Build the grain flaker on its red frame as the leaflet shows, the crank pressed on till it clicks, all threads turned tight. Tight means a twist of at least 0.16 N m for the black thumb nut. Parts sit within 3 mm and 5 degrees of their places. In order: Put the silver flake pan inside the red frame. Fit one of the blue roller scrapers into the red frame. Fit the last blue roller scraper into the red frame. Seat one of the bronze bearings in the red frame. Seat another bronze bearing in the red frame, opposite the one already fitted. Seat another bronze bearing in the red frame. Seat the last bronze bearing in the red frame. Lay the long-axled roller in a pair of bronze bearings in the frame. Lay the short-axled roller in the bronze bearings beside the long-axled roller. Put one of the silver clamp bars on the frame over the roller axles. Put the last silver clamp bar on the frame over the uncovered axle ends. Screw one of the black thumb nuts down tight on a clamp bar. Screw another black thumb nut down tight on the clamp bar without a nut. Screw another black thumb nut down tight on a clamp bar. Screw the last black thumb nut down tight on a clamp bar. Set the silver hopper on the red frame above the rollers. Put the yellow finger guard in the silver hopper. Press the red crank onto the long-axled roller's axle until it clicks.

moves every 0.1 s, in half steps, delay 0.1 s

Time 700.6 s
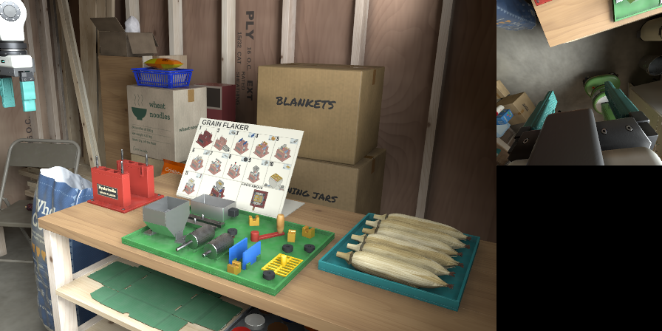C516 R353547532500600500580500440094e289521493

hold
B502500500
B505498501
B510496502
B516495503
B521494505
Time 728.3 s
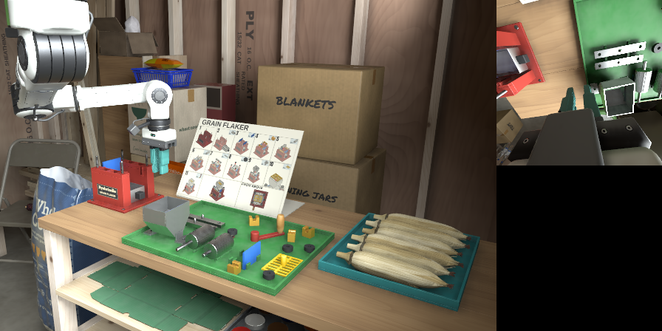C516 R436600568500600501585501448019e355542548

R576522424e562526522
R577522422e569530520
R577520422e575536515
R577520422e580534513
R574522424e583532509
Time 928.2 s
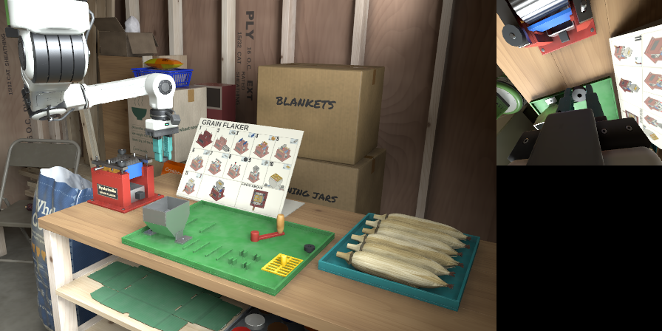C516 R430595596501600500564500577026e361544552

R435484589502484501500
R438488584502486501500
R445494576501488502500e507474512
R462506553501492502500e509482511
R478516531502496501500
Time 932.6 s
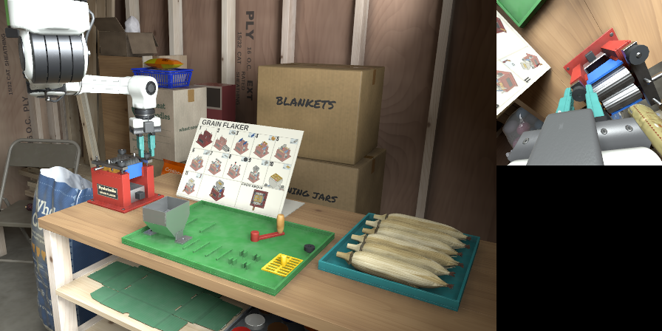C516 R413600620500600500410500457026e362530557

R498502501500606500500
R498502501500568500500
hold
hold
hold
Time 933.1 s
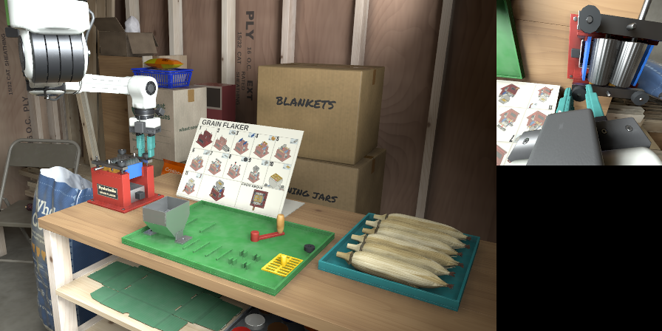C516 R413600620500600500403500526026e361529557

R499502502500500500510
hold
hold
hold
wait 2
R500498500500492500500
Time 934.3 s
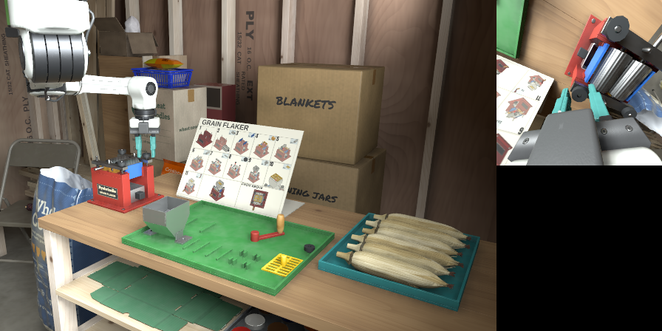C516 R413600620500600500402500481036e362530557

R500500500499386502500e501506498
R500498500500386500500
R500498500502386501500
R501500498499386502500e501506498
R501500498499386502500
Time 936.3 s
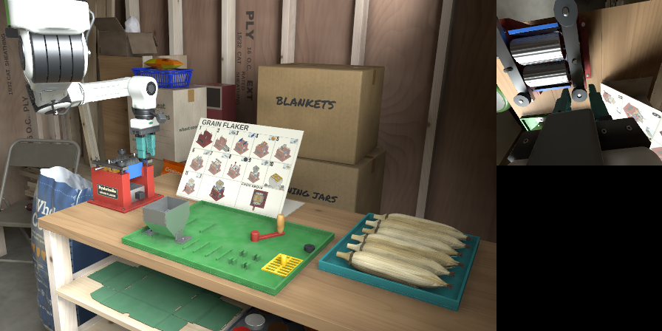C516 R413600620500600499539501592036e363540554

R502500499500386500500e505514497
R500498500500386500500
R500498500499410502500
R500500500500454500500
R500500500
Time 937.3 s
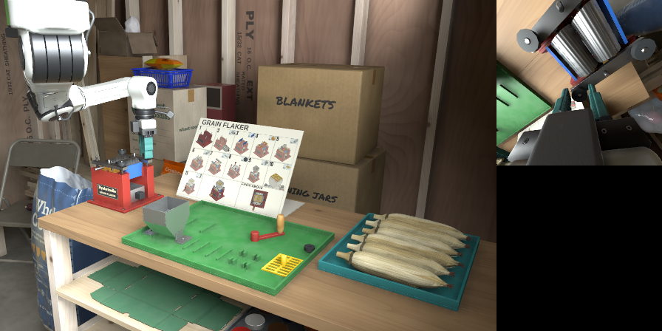C516 R413600620500600499450501587033e365544553

hold
hold
R500500500500522500500
R500500500500564500500e495486503
R500500500500596500500
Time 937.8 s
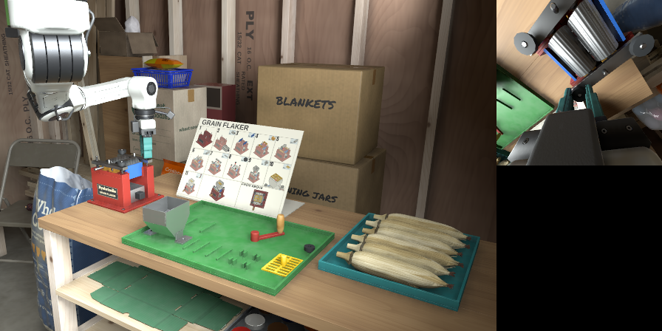C516 R413600620500600500461500592026e365544553

R500500500500608500500
R500498500500608500500e494484505
R500498500500608500500
R500498500500610500500
R500498500498610499500e497484503
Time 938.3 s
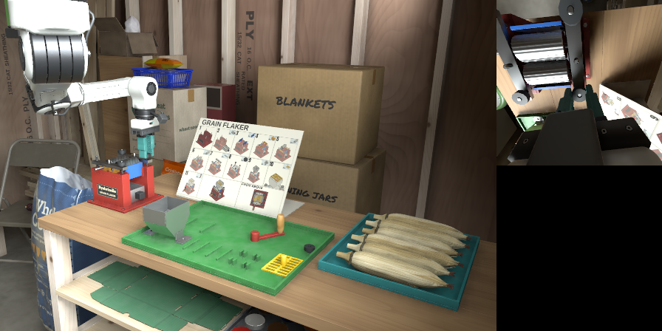C516 R413600620500600500553500585026e363540554

R500498500498610499500
R500498500500608500500
R500498500500608500500e497484503
R500498500498610499500
R500498500498610499500
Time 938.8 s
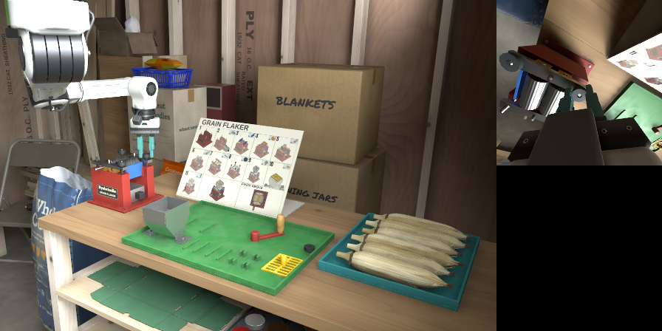C516 R413600620500600500600500503026e362537555

R500498500498608499500e501488504
R500498500498608499500
R500498500498610499500
R500498500499610498500e498490501
R500498500499608498500
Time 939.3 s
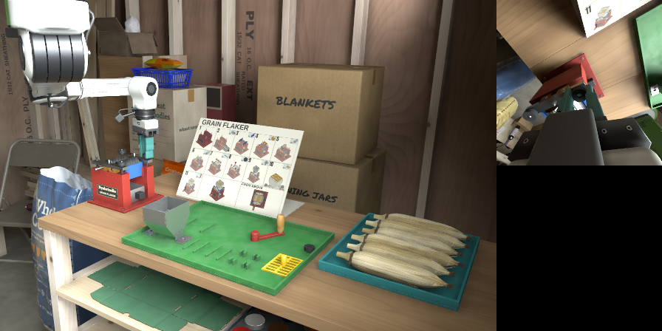C516 R413600620500600500558500418026e362534556

R500498500498608499500
R500498500500610500500e498488501
R500498500498610499500
R500498500498608499500
R500498500498608499500e499488502
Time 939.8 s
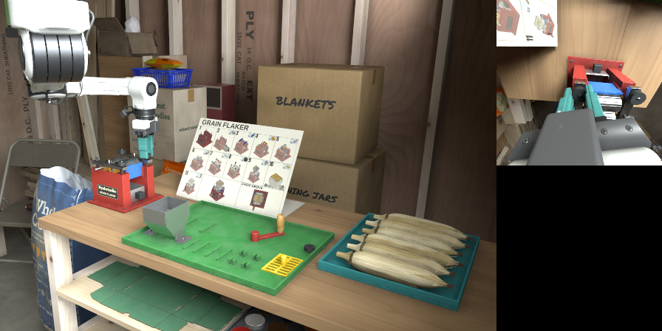C516 R413600620500600500465500407026e362532556

R500498500498610499500
R500498500498610499500
R500498500500608500500
R500498500500608500500e499490502
R500498500498610499500
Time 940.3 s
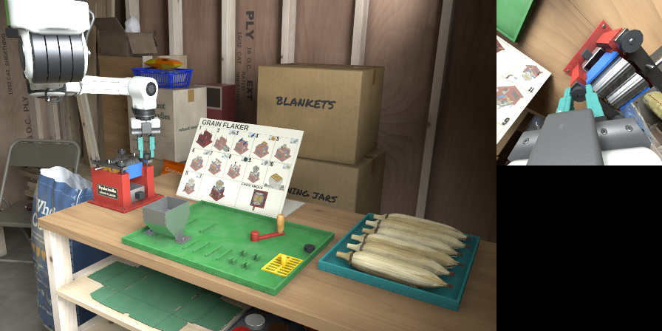C516 R413600620500600500403500477026e362530556

R500498500500586500500
R500496500500544500500
hold
hold
hold
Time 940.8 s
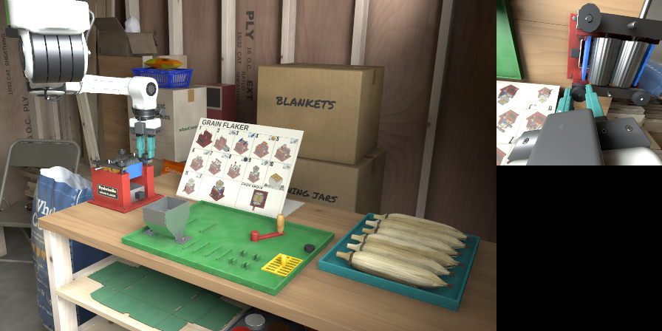C516 R413600620500600500403500526026e362529557

hold
hold
hold
hold
R500494500500500500510
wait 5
R500502500500492500500
R500502500500476500500
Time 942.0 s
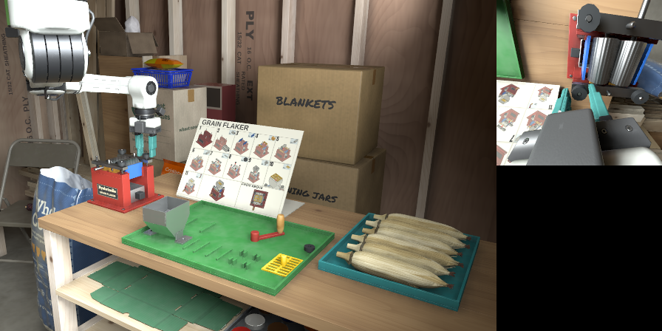C516 R413600620500600500403500526036e362529557

R500502500500450500500e500500500
R501502498500418500500
R499500498500394500500
R498500499500386500500e499504498
R500500500500386500500
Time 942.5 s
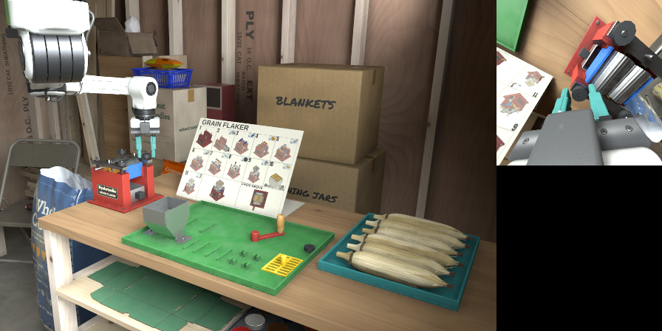C516 R413600620500600500404500471036e362530557

R500498500500386500500
R501500498499386502500e501506498
R500500500499386502500
R502498501500386500500
R500498500500384500500e501508498
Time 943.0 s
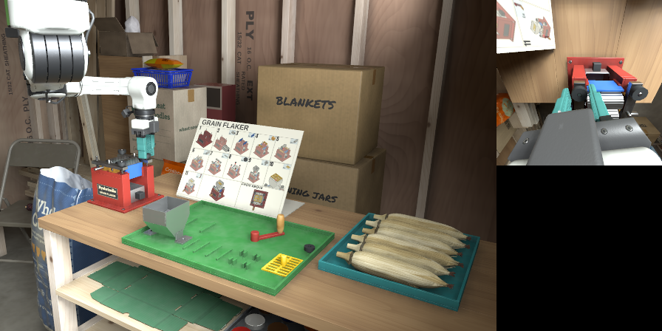C516 R413600620500600500475499403036e362531556

R498498499500384500500
R501500498499386502500
R501500498499386502500e502508499
R500500500500386500500
R500500500500386500500e501506498
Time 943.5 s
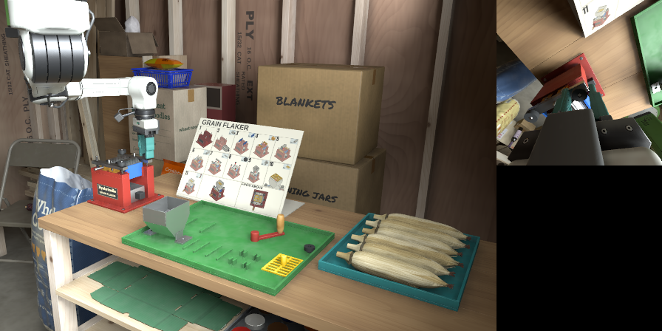C516 R413600620500600499571500429036e362534556

R500500500500386500500
R500498500499386502500
R501500498499386502500e501510496
R500498500502386501500
R500500500502386501500
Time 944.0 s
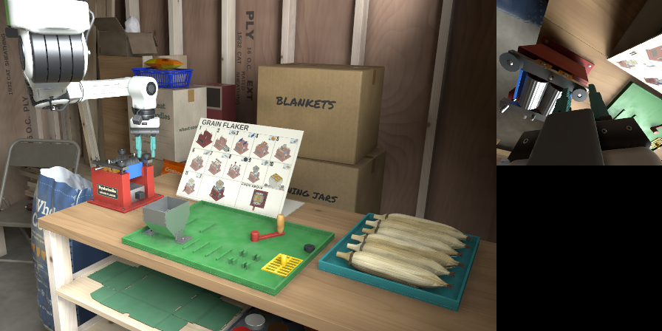C516 R413600620500600499597500524036e363537555

R500500500500386500500e503514497
R501500498500386500500
R500498500500386500500
R501500498500386500500e505512497
R500500500500386500500
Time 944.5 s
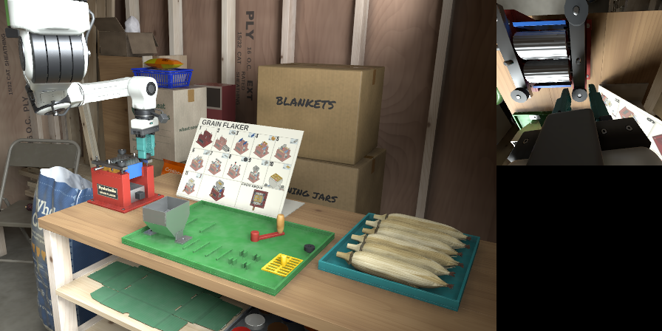C516 R413600620500600500530500596036e363541554

R500498500500384500500
R500500500499410502500e505512497
R500498500499454502500
hold
hold
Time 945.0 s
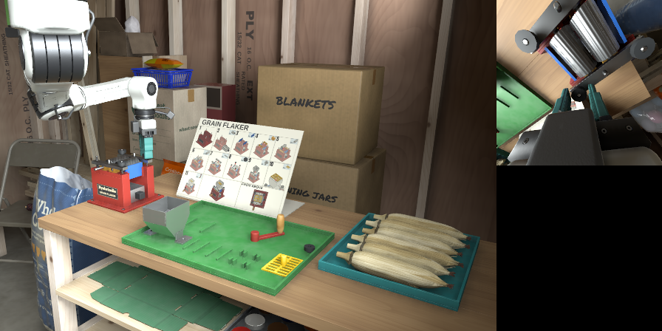C516 R413600620500600499450501587036e365543553

R502500499500500500464
hold
hold
hold
hold
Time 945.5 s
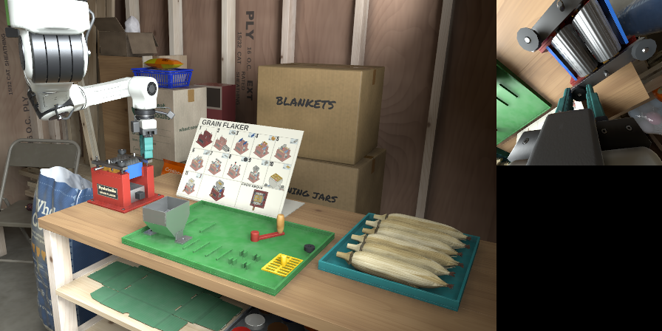C516 R413600620500600499449501586027e365543553

hold
R498498499500524500500
R498498499501566498500
R498498499501598498500e493484504
R500498500500608500500
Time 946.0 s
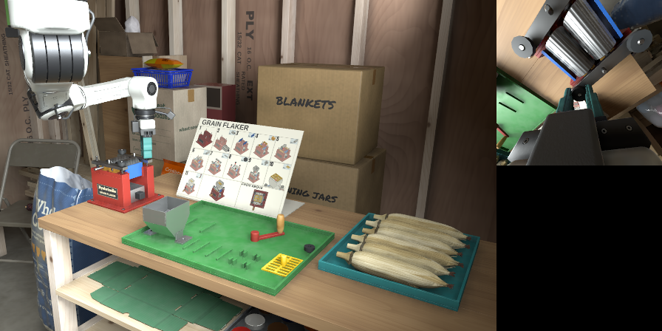C516 R413600620500600499468501595026e365543554

R500498500500608500500
R500498500501610498500e494484505
R498498499501610498500
R498498499500608500500
R500498500500608500500e497486503
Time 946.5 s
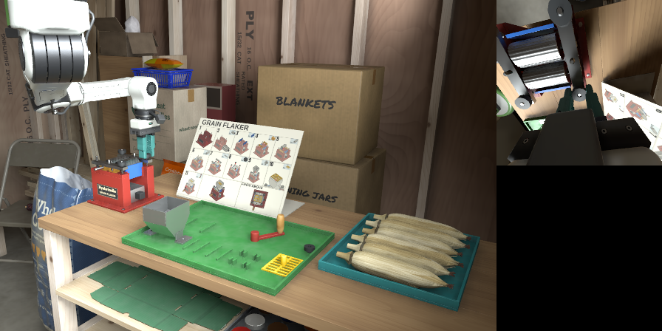C516 R413600620500600500561500579026e363539554

R500498500498610499500
R499498502498610499500
R499498502498608499500e498486501
R499498502500608500500
R500498500501608498500
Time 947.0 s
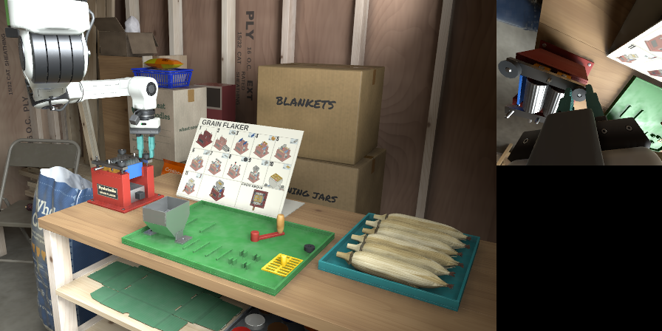C516 R413600620500600499600500493026e362536555

R500498500501610498500e497486503
R500498500500610500500
R500498500500610500500
R500498500498608499500
R500498500498608499500e499490502
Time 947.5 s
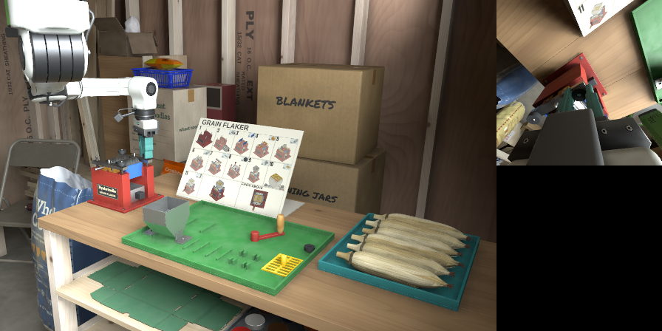C516 R413600620500600500550500413026e362533556

R500498500498608499500
R500498500498610499500e501486504
R500498500498610499500
R500498500498610499500
R500498500498608499500e501492502
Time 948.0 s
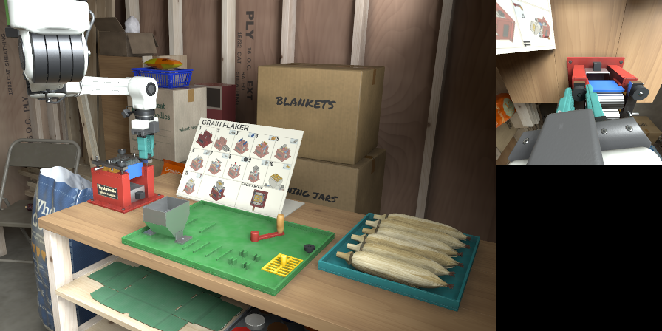C516 R413600620500600500456500410026e362531556

R500498500498608499500
R500498500498610499500
R500496500498610499500e501490502
R500496500498608499500
R500496500500584500500
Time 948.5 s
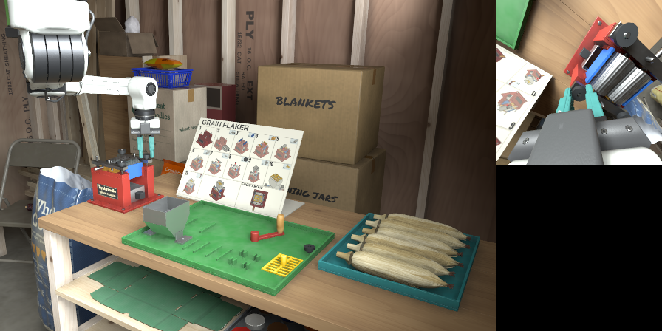C516 R413600620500600500401500487026e362529557

R500496500500544500500
hold
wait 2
R500496500500500500510
hold
hold
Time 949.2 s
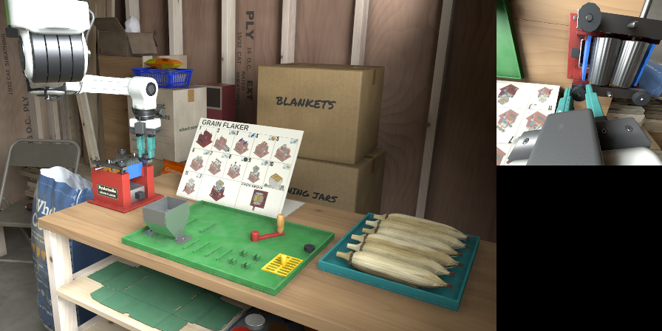C516 R413600620500600500403500526026e362529557

hold
hold
hold
R499502498500492500500
R499502498500478500500
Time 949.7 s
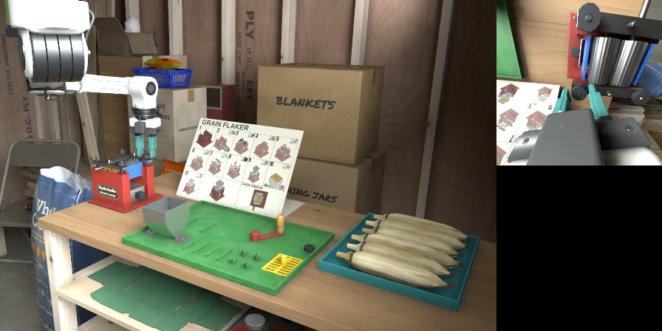C516 R413600620500600500403500526036e362529557

R500502500500450500500e500500500
R500500500500416500500
R500500500500394500500
R501498498500386500500e500502500
R501500498499386502500
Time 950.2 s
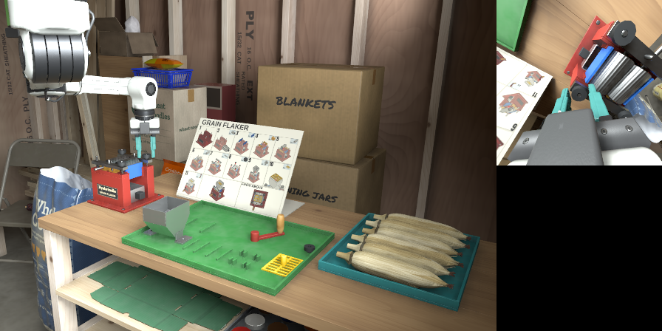C516 R413600620500600500404500471036e362530556

R500500500499386502500
R500500500500386500500
R500498500500386500500e501508498
R500498500500386500500
R500500500499386502500e501504498
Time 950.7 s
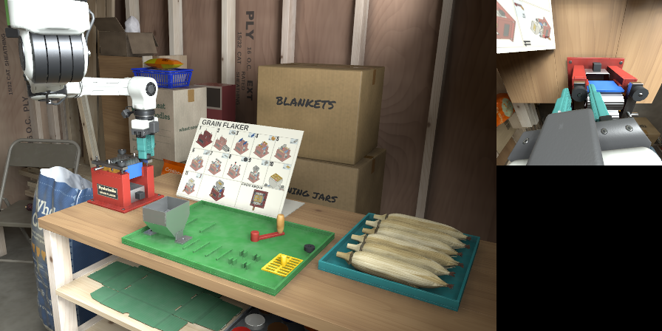C516 R413600620500600499475499403036e362532556

R501500498499386502500
R501500498499386502500
R500500500502384501500e501508498
R500500500502384501500
R500498500500386500500
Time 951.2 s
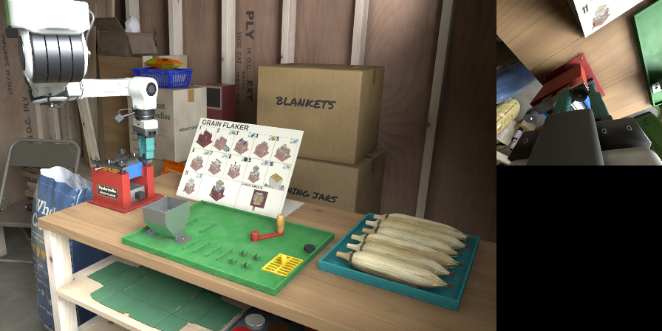C516 R413601620500600500571500429036e362534556

R500500500500386500500e502508499
R500498500500386500500
R501498498500386500500
R501500498500386500500e502512499
R500500500499386502500
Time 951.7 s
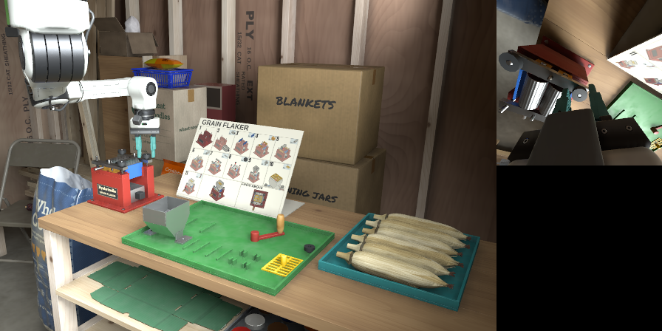C516 R413600620500600500597500524036e363537555

R500498500499386502500
R500500500500386500500e503514497
R500500500502386501500
R498500499502386501500
R501498498500386500500e503514497
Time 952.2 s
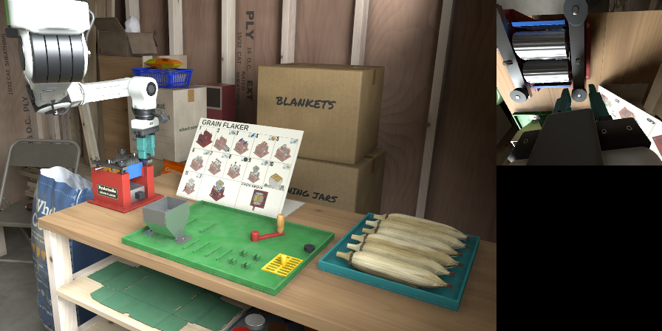C516 R413600620500600500529500596036e364540554

R501498498500384500500
R500500500500410500500
R502500501500454500500
R500498500
hold
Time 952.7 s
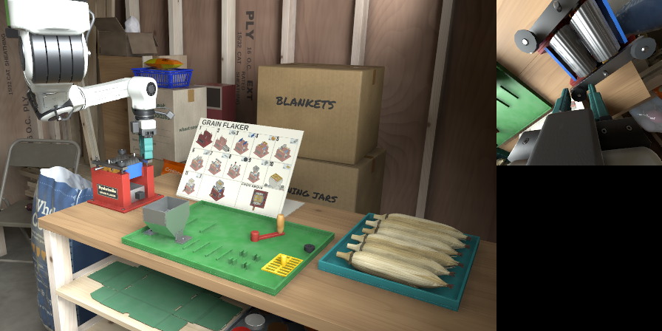C516 R413600620500600499450501587036e365544553

R501500498500500500464
hold
R500500500
hold
hold
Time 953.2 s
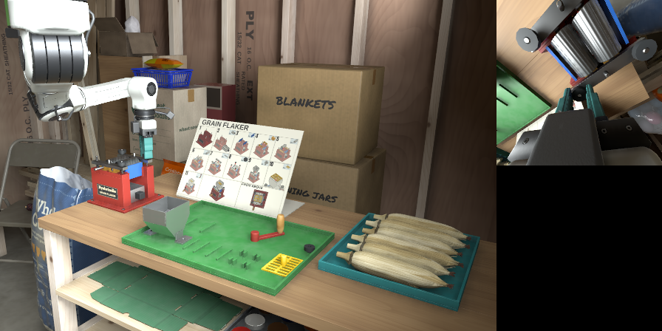C516 R413600620500600499449501586027e365544553

hold
R500498500500524500500e499490504
R500498500500566500500
R500498500500598500500
R500498500500608500500e494482505
